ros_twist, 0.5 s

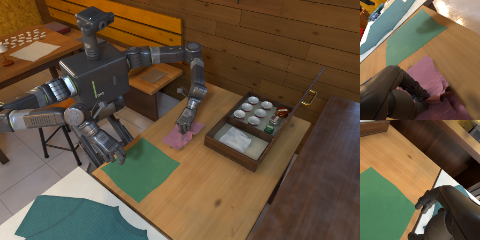R 504 -216 164, -2 5 -100, 97 24 -1, 44, tips 15 17 124, 24 76 126, 6 76 125, -10 40 66, -22 39 59. L 481 177 15, 1 0 -100, -13 99 0, 0, tips 15 -38 125, 26 -47 125, 6 -49 126, -10 -40 60, -21 -40 54. Base. Camera 1129 -452 899, -54 51 -67, 70 72 -2

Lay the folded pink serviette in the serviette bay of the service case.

right_twist: {linear: {x: 0.000, y: 0.000, z: 0.000}, angular: {x: 0.00, y: 0.00, z: 0.00}}
right_gripper: {position: 0.044}
right_thumb: {thumb_x: 0.000, thumb_y: 0.000, thumb_z: 0.000}
right_index: {index_x: 0.000, index_y: 0.000, index_z: 0.000}
right_middle: {middle_x: 0.000, middle_y: 0.000, middle_z: 0.000}
right_ring: {ring_x: 0.000, ring_y: 0.000, ring_z: 0.000}
right_little: {little_x: 0.000, little_y: 0.000, little_z: 0.000}
left_twist: {linear: {x: 0.001, y: 0.001, z: 0.030}, angular: {x: 0.00, y: 0.00, z: 0.00}}
left_gripper: {position: 0.000}
left_thumb: {thumb_x: 0.000, thumb_y: 0.000, thumb_z: 0.000}
left_index: {index_x: 0.000, index_y: 0.000, index_z: 0.000}
left_middle: {middle_x: 0.000, middle_y: 0.000, middle_z: 0.000}
left_ring: {ring_x: -0.002, ring_y: -0.003, ring_z: -0.004}
left_little: {little_x: -0.002, little_y: -0.003, little_z: -0.006}
cmd_vel: {linear: {x: 0.000, y: 0.000}, angular: {z: 0.000}}
